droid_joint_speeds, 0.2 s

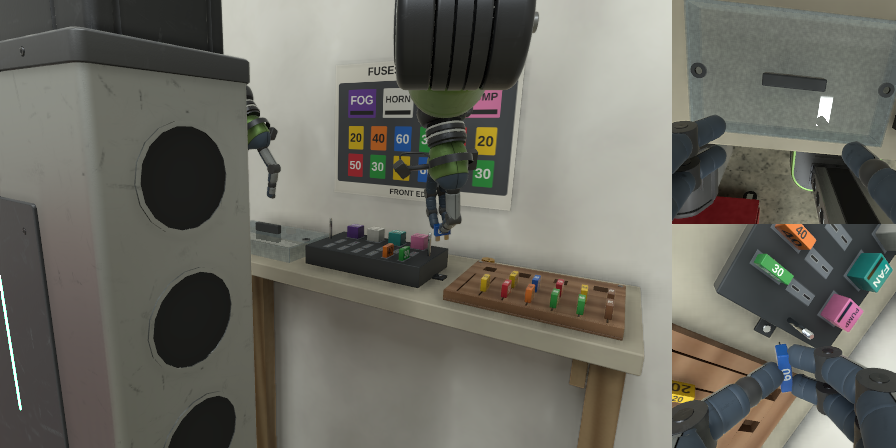R joints -23 -7 102 -13 -109 -17, 429 -104 959, 38 14 -91, 70 61 38, 2, tips 0 -9 144, 12 10 146, -12 10 146. L joints 27 -4 103 38 -112 72, 405 312 986, 4 1 -100, -1 -100 -1, 80, tips 0 50 145, 12 -48 147, -12 -48 147. Torso joints 834. Base. Camera -296 -344 1118, 83 52 -22, 54 -84 1

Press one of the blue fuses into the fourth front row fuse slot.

[0.12, 0.00, 0.06, 1.03, -0.01, 1.44, 1.00, 0.000, 0.000, 0.000, 0.000, 0.000, 0.000, 0.000, 0.000, 0.000, 0.00, 0.00, 0.00, 0.00, 0.00, 0.00, 0.36, 0.000, 0.000, 0.000, 0.000, 0.000, 0.000, 0.000, 0.000, 0.000, 0.000, 0.000, 0.000, 0.00]
